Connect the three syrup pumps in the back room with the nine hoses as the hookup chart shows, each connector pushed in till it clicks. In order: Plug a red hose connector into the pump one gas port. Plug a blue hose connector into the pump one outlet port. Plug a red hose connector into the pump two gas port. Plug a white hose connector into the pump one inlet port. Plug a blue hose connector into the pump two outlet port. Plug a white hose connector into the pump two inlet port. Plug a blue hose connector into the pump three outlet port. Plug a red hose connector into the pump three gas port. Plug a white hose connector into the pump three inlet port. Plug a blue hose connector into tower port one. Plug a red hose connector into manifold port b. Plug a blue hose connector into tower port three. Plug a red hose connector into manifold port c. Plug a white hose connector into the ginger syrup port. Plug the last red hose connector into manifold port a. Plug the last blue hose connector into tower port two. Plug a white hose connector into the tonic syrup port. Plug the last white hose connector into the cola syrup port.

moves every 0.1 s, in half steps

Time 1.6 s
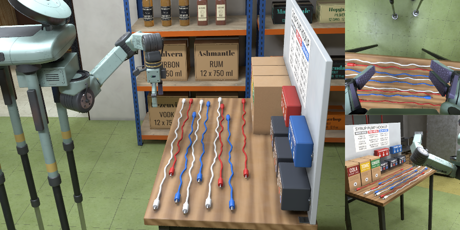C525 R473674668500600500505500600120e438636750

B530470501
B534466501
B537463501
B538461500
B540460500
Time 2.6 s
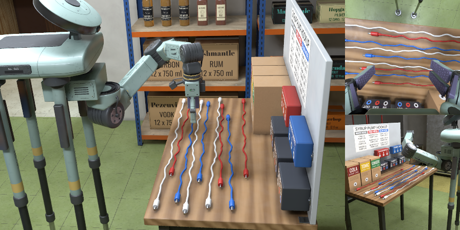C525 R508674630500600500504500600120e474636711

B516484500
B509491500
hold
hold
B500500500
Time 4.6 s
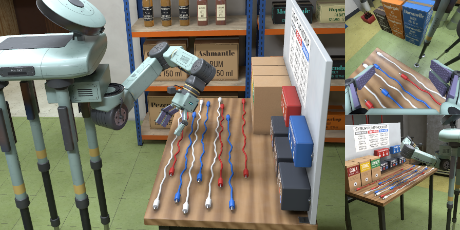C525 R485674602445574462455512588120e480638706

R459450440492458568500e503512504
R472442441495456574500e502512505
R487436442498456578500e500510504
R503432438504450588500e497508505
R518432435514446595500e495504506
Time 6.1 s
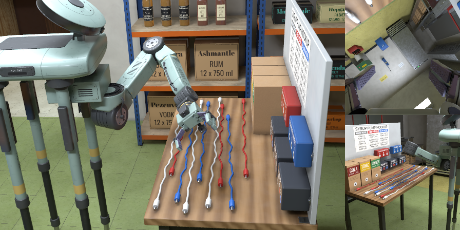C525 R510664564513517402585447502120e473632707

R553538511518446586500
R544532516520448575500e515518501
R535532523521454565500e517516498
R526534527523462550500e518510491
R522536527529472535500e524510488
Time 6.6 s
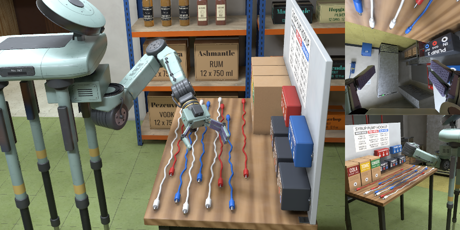C525 R519673569531547417594498534120e477635707

R520536531535480523500e528510485
R512534533537488515500e529512483
R505532534537496512500e529512483
R500528534537502512500e528510481
R493524535534504513500e526510480
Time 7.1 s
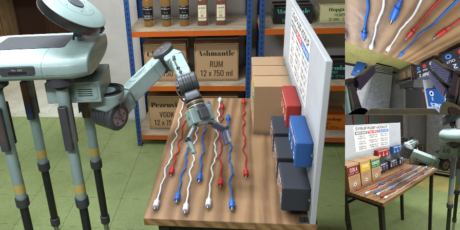C525 R521682579527577443590500543120e484639703

R487520534532506512500e525510482
R483514534532508512500e525510482
R483512534529510513500e524510481
R484510530528514512500e521508482
R485506528525516508500e521508482
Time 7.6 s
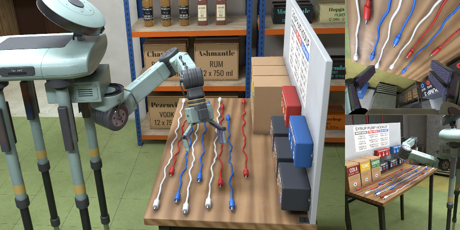C525 R517686588513592464594500535120e490643698

R489504526521518507500e518506482
R493504521520520506500e518506482
R498504517518520505500e518508482
R500502513514518503500
R501500512511516501500
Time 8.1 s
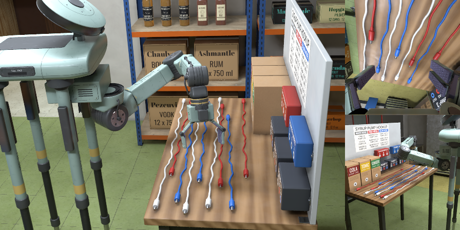C525 R515686593504597477598500518120e494645694

R500500509506512501500
R500502504504506500500
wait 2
R500500500500500500500
hold
R500500500500500500460
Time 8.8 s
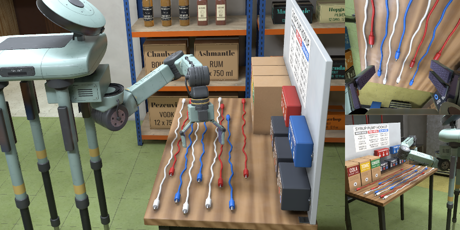C525 R515687594503598479599500514120e495645693

R507502499500502500460
R518506500500504500460
R538514500500508500460
R559524499500512500460
R578530498500516500460
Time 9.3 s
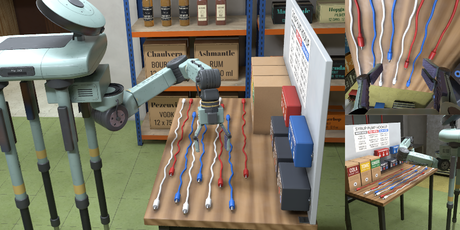C525 R525691594501598479600500506088e498649692

R586532499500518500460e525528477
R587532498500518500460e525524473
R589532499499518497460e525524470
R575528498499516497462
R561522500501512498500
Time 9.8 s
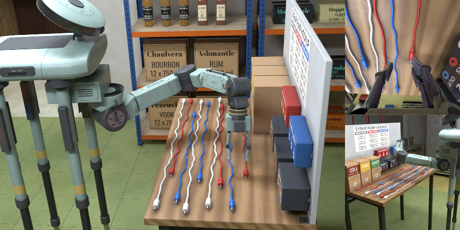C525 R547699593497598479599501490043e505656684

R538514500501508498500
R522508500499504497500
R512504499499502497500
hold
hold
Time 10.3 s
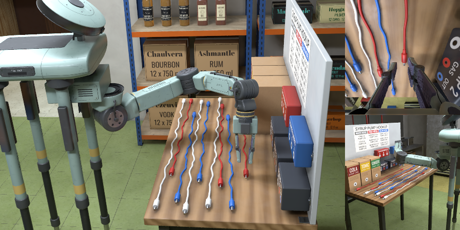C525 R552700593497598479599500487027e507659681

R500498500500500500500
hold
R500500500
hold
R502508501
R505520503
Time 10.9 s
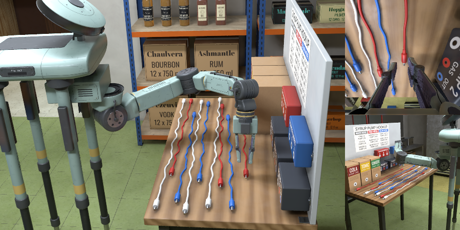C525 R552701593497598479599500487027e507659681

R507532504
R509542505e499514506
R505542503500498500500
R502534501
R499524502
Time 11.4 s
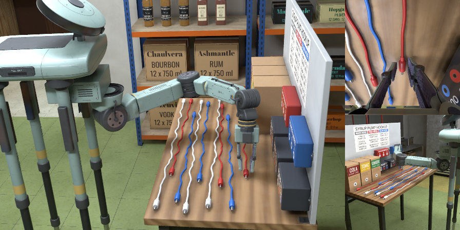C525 R554711594497598479599500487027e507663682

R499514502
R500506500
hold
hold
R500500500500500500473
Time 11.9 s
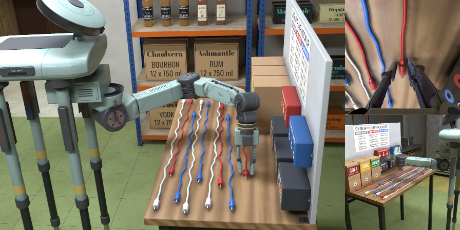C525 R554713594497598479599500488027e507664683

hold
hold
hold
hold
hold
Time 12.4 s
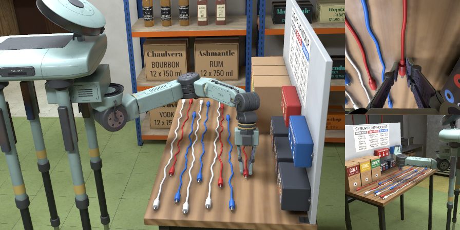C525 R554713594497598479599500488017e507664683

hold
hold
hold
hold
R501488498500496500500
R504472497500490500500
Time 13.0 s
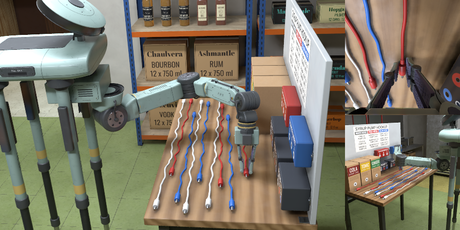C525 R554711594498598479599500490017e507664683

R504454497500480500500
R504444497500470500500e496460495
R504446500500466500500
R504452502500464500500
R503464504500462500500
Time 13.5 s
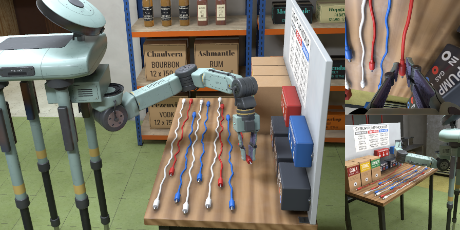C525 R555698594504598479598500519017e506655682

R503472506500464500500
R503476506500464500500e489470503
R503482508500462500500
R502486510500462500500
R502488510500464500500
